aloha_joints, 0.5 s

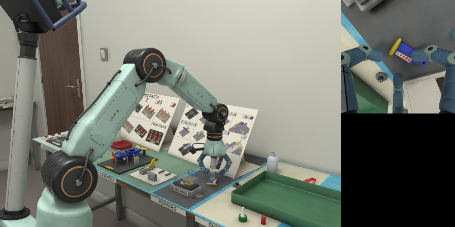R joints 10 25 92 3 52 -42, 504 -87 37, 0 1 -100, 86 52 0, 48, tips 0 -32 133, 28 16 133, -27 16 132. Torso joints 149. Base. Camera -395 -713 518, 71 67 -21, 68 -73 -2
[0.170, 0.444, 1.597, 0.051, 0.909, -0.741, 0.33, 0.000, -0.032, 0.133, 0.028, 0.016, 0.133, -0.027, 0.016, 0.132, 0.149, 0.000, 0.000, 0.000]

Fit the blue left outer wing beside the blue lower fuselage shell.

[0.161, 0.460, 1.613, 0.039, 0.868, -0.718, 0.34, 0.000, -0.032, 0.133, 0.028, 0.016, 0.133, -0.027, 0.015, 0.133, 0.149, 0.000, 0.000, 0.000]
